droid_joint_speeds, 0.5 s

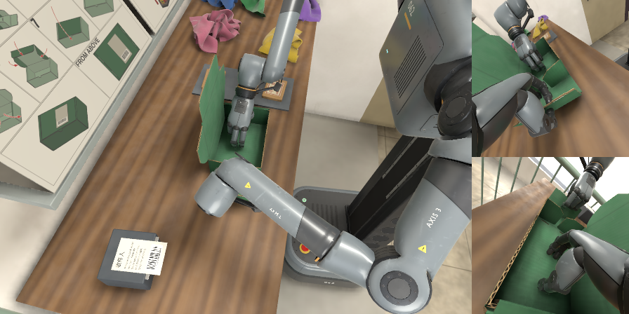R joints 66 55 -104 110 61 -17 5, 459 -41 18, 1 0 -100, 22 97 1, 54, tips 17 9 123, 26 79 124, 6 80 124, -13 40 64. L joints 15 49 -28 106 81 -73 -59, 472 194 48, 0 1 -100, -1 100 1, 0, tips 18 -33 107, 24 -50 104, 6 -45 64, -14 -44 57. Torso joints 697. Base. Camera 425 581 808, 5 -56 -83, -99 -11 2

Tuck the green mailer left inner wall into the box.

[0.00, 0.00, 0.00, 0.00, 0.00, 0.00, 0.00, 0.59, 0.000, 0.000, 0.000, 0.000, 0.000, 0.000, 0.000, 0.000, 0.000, 0.000, 0.000, 0.000, 0.02, 0.03, 0.03, 0.05, 0.03, -0.04, 0.05, 1.00, 0.000, 0.000, 0.000, 0.000, 0.000, 0.000, 0.000, 0.000, 0.000, 0.000, 0.000, 0.000, 0.000, 0.000, 0.000, 0.000]
